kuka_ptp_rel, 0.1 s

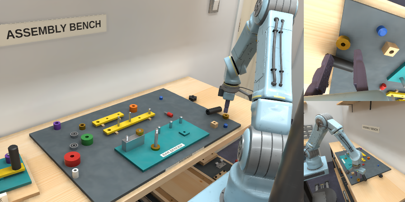R joints 56 39 11 107 -22 41 -77, 394 -366 66, 1 1 -100, -48 88 0, 37. Torso joints 497. Base. Camera -161 614 622, 64 -63 -44, -68 -73 5

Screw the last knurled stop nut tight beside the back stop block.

PTP_REL {A1 0.16, A2 0.10, A3 0.11, A4 -0.20, A5 -0.20, A6 0.39, A7 -0.56}
